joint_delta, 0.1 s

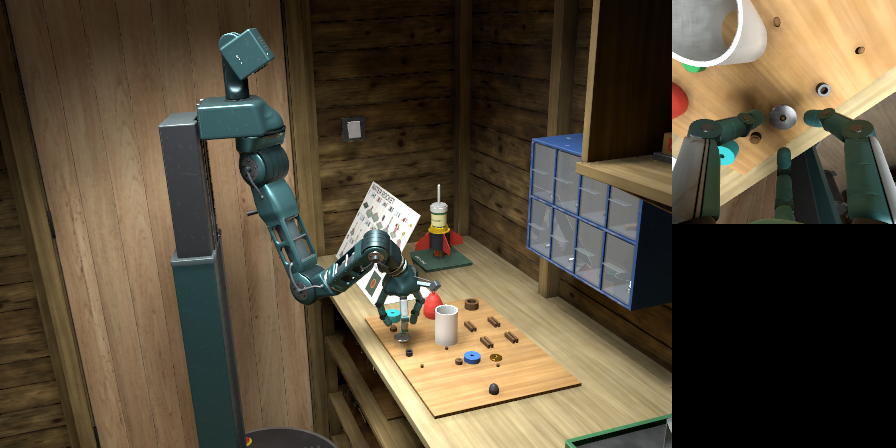R joints 42 17 116 40 -110 133, 402 -203 864, 0 0 -100, -89 -46 0, 54, tips 0 -36 153, 30 18 153, -31 18 152. Torso joints 625. Base. Camera 139 -1608 1627, 7 94 -32, 99 -9 -5

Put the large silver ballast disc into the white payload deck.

R498491491494515489501t500500500i500500500m500500500 B500500500
